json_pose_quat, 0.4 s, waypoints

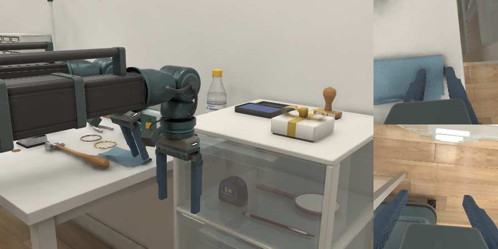R 633 -195 763, 0 0 -100, 0 -100 0, 80. L 739 45 779, 36 0 -93, -1 -100 -1, 28. Camera 120 -685 1112, 71 65 -26, 67 -74 0
{"right": {"position": [0.633, -0.195, 0.763], "rotation": [0.000, -1.000, 0.000, 0.001], "gripper": 0.080}, "left": {"position": [0.739, 0.045, 0.779], "rotation": [0.002, -0.983, 0.006, -0.183], "gripper": 0.028}}

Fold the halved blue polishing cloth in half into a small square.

{"right": {"position": [0.633, -0.195, 0.762]}, "left": {"position": [0.739, 0.042, 0.764], "rotation": [0.011, -0.998, 0.011, -0.058]}}
